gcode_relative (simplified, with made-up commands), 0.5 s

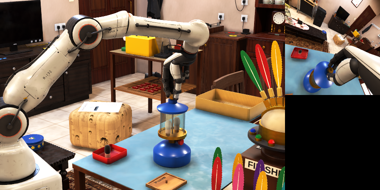R 727 3 1070, -1 0 -100, 26 97 0, 22, tips 22 44 177, 34 86 178, 9 87 178, -14 57 94, -31 55 84. Camera -313 -1223 1549, 56 77 -29, 81 -59 0

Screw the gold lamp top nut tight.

G91 G1 X0.1 Y1.1 Z0.2 A0.0 B0.3 C-8.8 S4.5
M100 (thumb) 0.7 9.1 -3.0
M100 (index) -1.1 -4.6 -1.0
M100 (middle) 0.1 -2.7 -1.7
M100 (ring) 0.1 0.0 -4.2
M100 (little) 0.1 0.3 -3.6
